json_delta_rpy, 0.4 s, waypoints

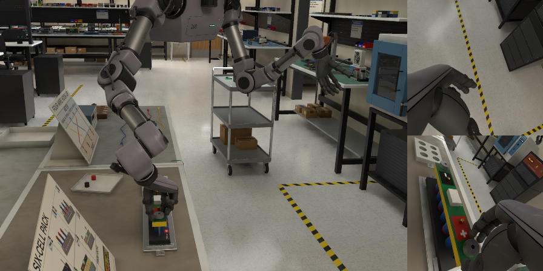R 307 -543 106, 1 -1 -100, 6 100 -1, 36, tips 15 21 124, 23 72 126, 5 73 126, -11 40 66, -27 38 60. L 526 349 388, 81 -4 -58, 45 -61 66, 96, tips 15 12 123, 26 -105 124, 5 -106 125, -16 -106 122, -40 -102 103. Base. Camera 1031 -1407 672, -53 80 -29, 83 56 2

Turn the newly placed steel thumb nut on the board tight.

{"right": {"position": {"x": -0.2, "y": 1.3, "z": 0.4}, "rotation": {"roll": 0.6, "pitch": 1.0, "yaw": 8.9}, "thumb": {"thumb_x": 0.1, "thumb_y": 0.1, "thumb_z": 0.0}, "index": {"index_x": 0.4, "index_y": -0.3, "index_z": 0.1}, "middle": {"middle_x": 0.0, "middle_y": -0.1, "middle_z": 0.1}, "ring": {"ring_x": 0.0, "ring_y": -0.2, "ring_z": -0.4}, "little": {"little_x": -0.3, "little_y": -0.1, "little_z": -0.5}}, "left": {"position": {"x": -0.1, "y": 0.1, "z": -0.1}, "rotation": {"roll": -0.1, "pitch": 0.0, "yaw": -0.1}, "thumb": {"thumb_x": 0.0, "thumb_y": -0.1, "thumb_z": 0.0}}, "base": {"forward": 0.0, "left": 0.1, "turn_left": 0.0}}
